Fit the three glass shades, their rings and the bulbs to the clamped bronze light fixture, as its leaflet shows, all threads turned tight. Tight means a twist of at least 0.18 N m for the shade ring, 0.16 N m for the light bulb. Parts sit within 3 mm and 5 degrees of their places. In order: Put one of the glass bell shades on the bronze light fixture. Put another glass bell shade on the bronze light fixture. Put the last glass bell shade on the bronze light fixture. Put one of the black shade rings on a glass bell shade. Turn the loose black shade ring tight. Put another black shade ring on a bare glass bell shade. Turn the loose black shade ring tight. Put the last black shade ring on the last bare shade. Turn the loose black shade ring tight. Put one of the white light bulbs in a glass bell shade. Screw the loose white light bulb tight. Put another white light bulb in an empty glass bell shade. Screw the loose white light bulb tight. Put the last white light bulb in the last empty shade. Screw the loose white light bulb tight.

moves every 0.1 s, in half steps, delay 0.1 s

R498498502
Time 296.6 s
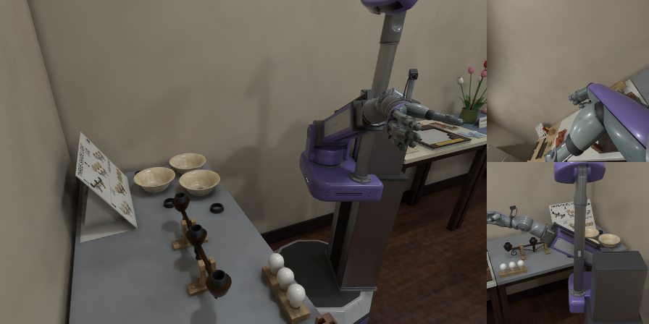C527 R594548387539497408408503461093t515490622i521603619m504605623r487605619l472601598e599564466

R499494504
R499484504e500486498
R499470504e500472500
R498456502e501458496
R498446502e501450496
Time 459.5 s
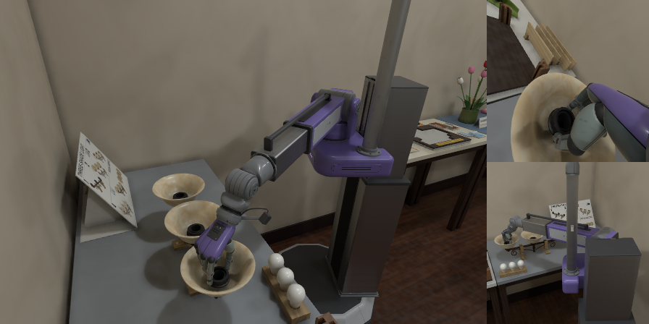C527 R486645383501600500429501430024t515515622i515577623m507532576r492529569l483530559e516592427

R500498502502614502500
R500498502502616502500m500500497r500500497
R500498502502618500500
R502498502502614500500m500501498r500500497
R502498500504604501500
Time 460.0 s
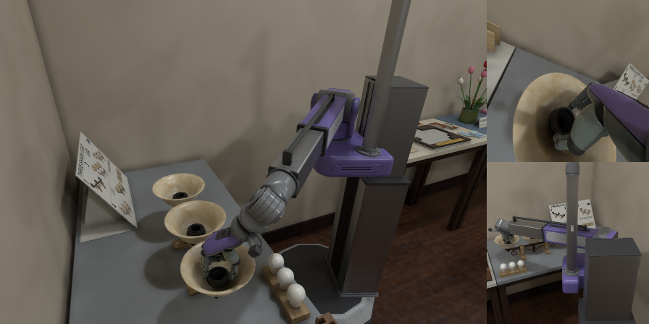C527 R486645384500600498403501523024t515515622i515577623m507531571r492528565l483531557e524592405

R502498500504588499500
R500498500502554498500
R500498502502524498500
R502498502
hold
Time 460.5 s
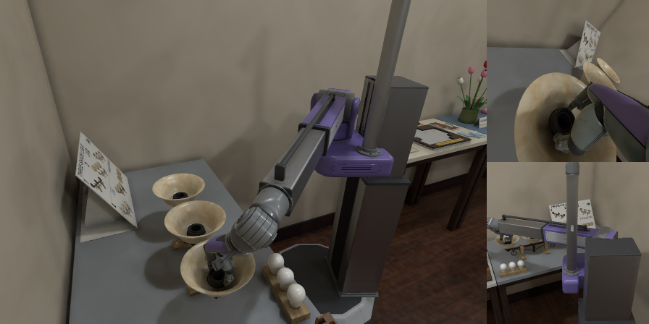C527 R486645384500600500433500574024t514515622i515577623m507532570r492528564l483531556e518593389

hold
R502498500500498500500t501508499i501491500r500500499
R500498500500494500500t499500500i499500500r500500501
R500498502500484500500t500499500i500501500r499500500
R500498502500472500500t500499500r500500499
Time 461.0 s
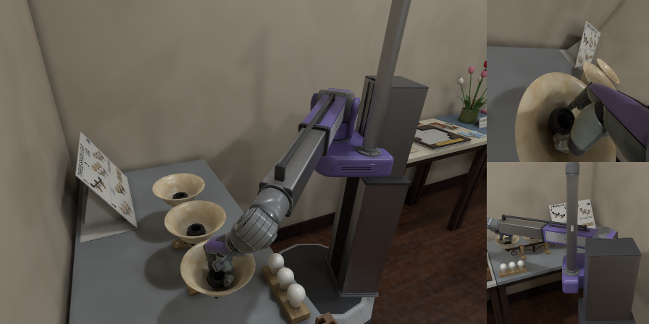C527 R486645384500600500431500573026t514514622i514579623m507532570r492528565l483531557e518593389

R502498502500446500500t500499500i501500500r500500499
R502498502498422500500t500499500i501501500
R502498502498402500500t500495500i501505500m500500501r500500501
R500498502498390500500t500492499i500509499m500500503r500501506l500500502
R500498502498384502500t500494499i500507499m500502509l500500509
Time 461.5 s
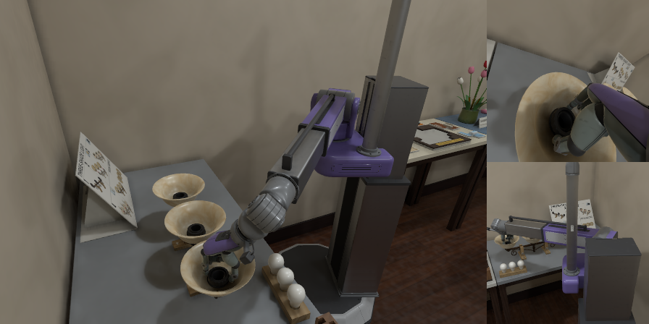C527 R486645383501600501402501521031t515511622i515582623m507532571r492528565l483531557e524592401

R502496502498384502500t500498500i500502500m500502509l500500506
R502496502498382502500t500502500i500498500m499503509r499502508l499501509
R502496502498384500500t501503500m499503508
R500496502496386499500t501503500m499502507l500501506
R498496502496384499500t500502500m500501503r500501502
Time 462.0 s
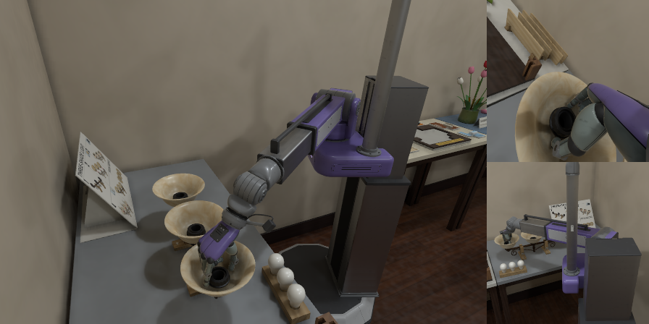C527 R486645383500600502430501428037t515508622i515585623m506535583r491531576l482532567e518592425

R498496502496384499500m500501502l500501502
R500496502496384497500l500501502
R500496502498384498500
R500496502498386498500m500500501
R500496502499396496500
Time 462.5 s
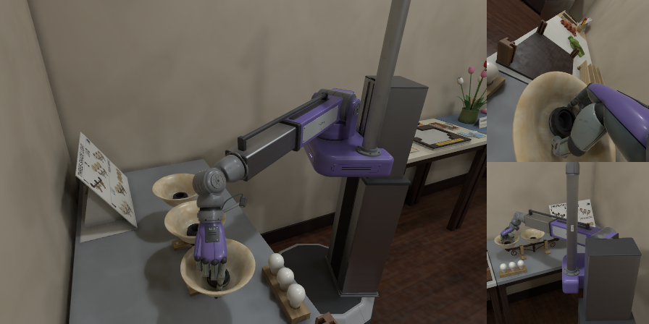C527 R486645383498600501522501403036t515510622i515585622m506537586r492532578l482532570e496592429

R500496500499410496500
R500496502501444496500
R502496502500476498500
hold
hold
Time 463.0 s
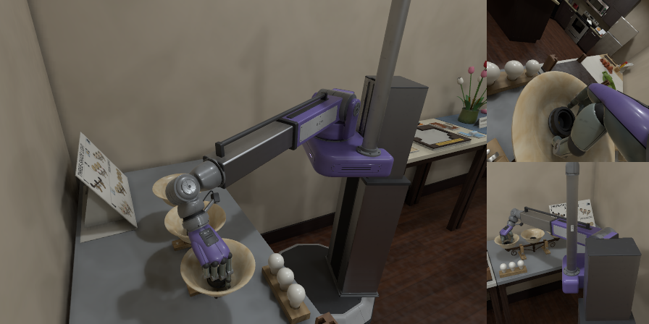C527 R486645383499600500568500427036t515510622i515585622m506536587r492532578l482532570e481593420

hold
R500498502500502500500t500502500i500492500
R500498502500504500500t500506500i500491500
R502498502500506500500t500509500i500491500
R502496502500508500500t500509500i500498500
R502496502500514500500t500500501i500497500
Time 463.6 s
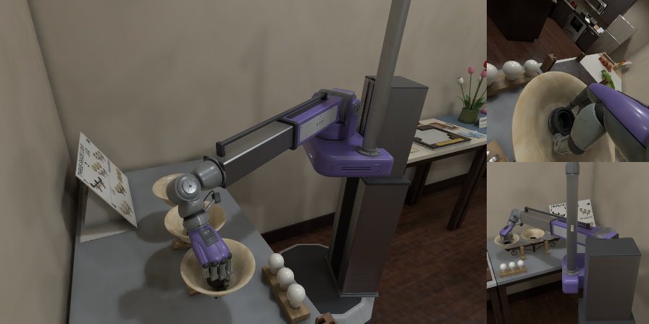C527 R486645383500600500566500425028t514515622i515579623m506536587r492532578l482532570e482593421

R500498502500526500500t501502500i500490500m500499498r500499498l500500499
R502498500500554500500t502509498i501482499m500498496r500499496l501499496
R500498502500580500500t502516497i502479498m500498496
R499498504500600500500m500498496r500499496l502499496
R499498504500610502500t502519496i502479497m500498496r500499496l502500496
